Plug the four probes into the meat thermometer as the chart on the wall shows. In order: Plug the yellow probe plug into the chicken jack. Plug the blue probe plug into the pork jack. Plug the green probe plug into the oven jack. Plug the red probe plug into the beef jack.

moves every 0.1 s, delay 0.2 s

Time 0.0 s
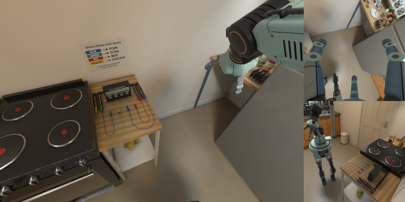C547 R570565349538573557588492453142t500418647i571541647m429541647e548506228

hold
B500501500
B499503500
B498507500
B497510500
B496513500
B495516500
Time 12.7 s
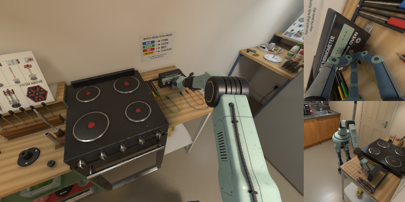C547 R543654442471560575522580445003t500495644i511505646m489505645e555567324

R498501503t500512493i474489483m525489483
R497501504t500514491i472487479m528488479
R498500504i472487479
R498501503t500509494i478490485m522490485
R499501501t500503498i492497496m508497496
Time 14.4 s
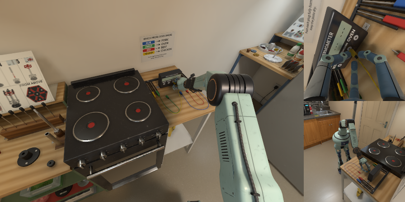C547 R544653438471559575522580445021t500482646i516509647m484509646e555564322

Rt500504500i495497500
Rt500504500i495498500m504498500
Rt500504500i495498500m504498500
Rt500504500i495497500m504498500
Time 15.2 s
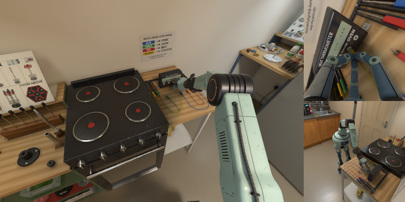C547 R544654438471559575522580445003t500491646i508504647m490505647e555564322

Rt500502498i494497497m506497497
R499499502t500508495i485492492m515492492
R498498504t500516489i476486483m524486483
R497498506t500517489i475485481m525486482
R496498509t500512493i480488486m520489487
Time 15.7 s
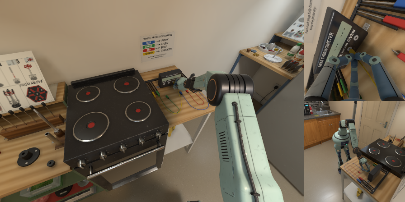C547 R544653439471560575522580445000t500494646i507504646m492504646e555564322

R495498510t500507496i485491490m515492491
R495499511t500502499i490494495m509494495
R496500508t500501499i493495496m507495496
hold
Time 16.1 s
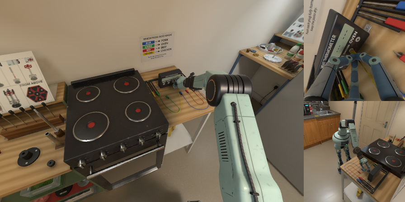C547 R543652441471560575522580444000t500496644i507505646m493505646e555565323

hold
R498501501
R501500495t500497500i497496497m503496497
R504494491t500490501i505501499m495501499
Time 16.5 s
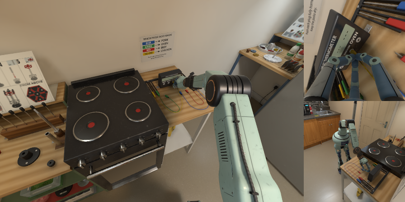C547 R543652441471560574522580444000t500495645i507507647m492507647e554566324

R507489487500499500500t500487502i510505500m490506501
R513493483497499499500t500488502i510506501m490506501
R517502480495500498500
R517510482494500498500
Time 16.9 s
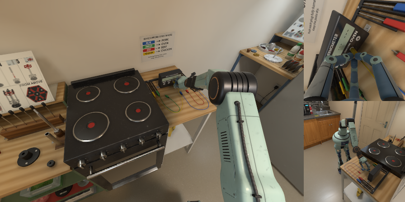C547 R545650437470560575522580445008t500486646i510506646m489506645e556561321

R516514485494499498500
R513514489495499498500
R508511493496499498500
R504506496
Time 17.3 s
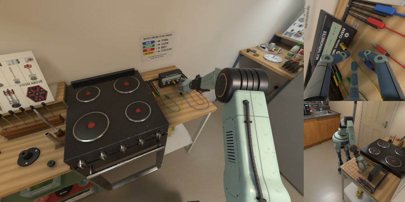C547 R553653429472566570525575439024t500480647i517510647m482510646e559557319

hold
hold
R500500500
R500501499
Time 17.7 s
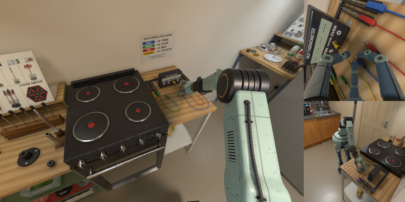C547 R555656427472569567527572436024t500479647i517510647m482510646e560558319

R499503495500501500500
R499504492500502500500
R498504491
R498505492
R498507496
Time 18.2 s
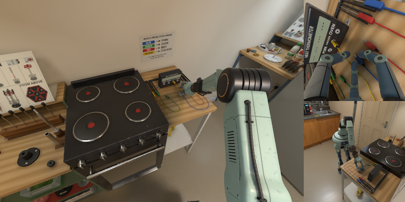C547 R554657425473569567526572436024t500479647i517510647m482510646e560557318

R498509499
R498510500
R498509499t500506500i495497500m504498500
R499507499
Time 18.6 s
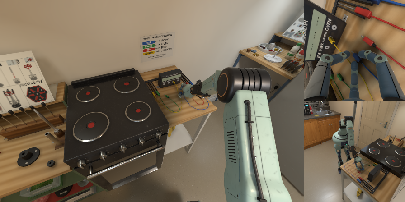C547 R554660423474569567526572436024t500479647i517510647m482510646e559557319

R499507500t500506500
R500507501t500506499i495500500m504501501
R500506500t500506500i495501501
Rt500505500m504503502
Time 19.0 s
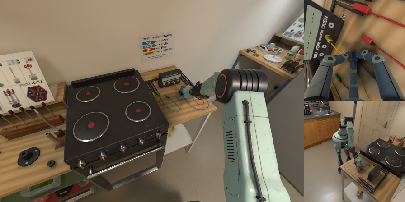C547 R553662423474569568526573436013t500485647i514504646m486504645e559558320

Rt500503499i496502499m504503500
R500501501t500509495i489498495m510499496
R501494501t500513493i484495491m515496492
R501484501i484495491m516496492
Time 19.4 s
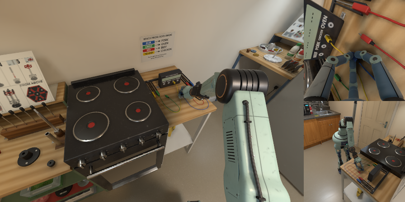C547 R553662423473569568526573436008t500488648i512502647m487502646e559558320

R500476501
R492473503502501501500
R481474506503500502500
R470484508505500502500
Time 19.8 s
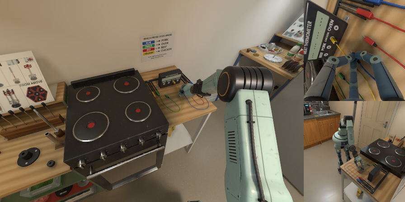C547 R554656423474569567526572436003t500494644i511503646m488504646e559554317

R466495511506500502500
R471506512504500502500
R481511513
R489512511
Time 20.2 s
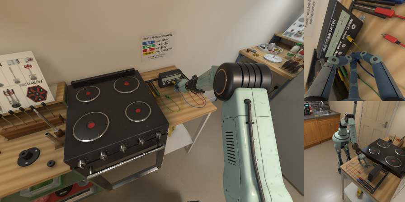C547 R542649426472563572523577441003t500495644i511503646m488504646e553552316

R494509508
R497504504
hold
R501500500501500500500
